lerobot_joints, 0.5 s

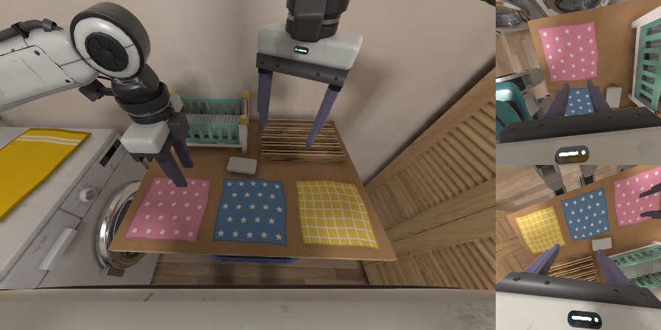R joints 114 26 -90 98 -67 98 -79, 415 -80 237, 0 0 -100, 47 88 0, 94. L joints 93 42 -78 119 98 -101 -14, 373 152 144, 0 0 -100, 100 -4 0, 45. Torso joints 391. Base. Head 0 52. Camera 145 0 465, 62 0 -79, 0 -100 0
{"right_j1.pos": 114.5, "right_j2.pos": 26.0, "right_j3.pos": -89.6, "right_j4.pos": 97.7, "right_j5.pos": -66.7, "right_j6.pos": 97.6, "right_j7.pos": -78.5, "right_grip.pos": 73, "left_j1.pos": 92.7, "left_j2.pos": 42.1, "left_j3.pos": -78.2, "left_j4.pos": 119.2, "left_j5.pos": 98.4, "left_j6.pos": -101.0, "left_j7.pos": -14.2, "left_grip.pos": 35, "t1.pos": 391.1, "forward.pos": 0.0, "left.pos": 0.0, "turn_left.pos": 0.0, "pan.pos": 0.0, "tilt.pos": 52.0}

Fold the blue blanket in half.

{"right_j1.pos": 115.5, "right_j2.pos": 29.1, "right_j3.pos": -94.0, "right_j4.pos": 104.2, "right_j5.pos": -66.4, "right_j6.pos": 92.6, "right_j7.pos": -57.9, "right_grip.pos": 63, "left_j1.pos": 90.3, "left_j2.pos": 37.4, "left_j3.pos": -80.1, "left_j4.pos": 119.7, "left_j5.pos": 95.1, "left_j6.pos": -98.4, "left_j7.pos": -10.6, "left_grip.pos": 35, "t1.pos": 390.6, "forward.pos": 0.0, "left.pos": 0.0, "turn_left.pos": 0.0, "pan.pos": 0.0, "tilt.pos": 52.0}
